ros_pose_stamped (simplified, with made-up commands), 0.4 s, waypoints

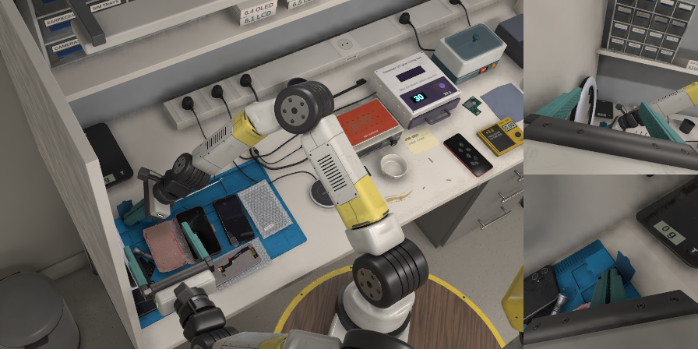R 733 -257 22, 59 25 -77, 39 -92 0, 3. L 554 -44 381, 68 -72 -14, -73 -69 -2, 110. Camera 297 470 1474, 8 -55 -83, -97 -25 8
right_pose: {position: {x: 0.7327, y: -0.2568, z: 0.0216}, orientation: {x: -0.921, y: -0.186, z: -0.335, w: 0.068}}
right_gripper: {position: 0.0032}
left_pose: {position: {x: 0.5539, y: -0.0440, z: 0.3812}, orientation: {x: 0.689, y: -0.305, z: 0.606, w: 0.254}}
left_gripper: {position: 0.1100}

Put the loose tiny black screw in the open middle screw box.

right_pose: {position: {x: 0.7331, y: -0.2563, z: 0.0287}, orientation: {x: -0.921, y: -0.186, z: -0.335, w: 0.068}}
right_gripper: {position: 0.0082}
left_pose: {position: {x: 0.5538, y: -0.0442, z: 0.3813}, orientation: {x: 0.689, y: -0.305, z: 0.607, w: 0.254}}
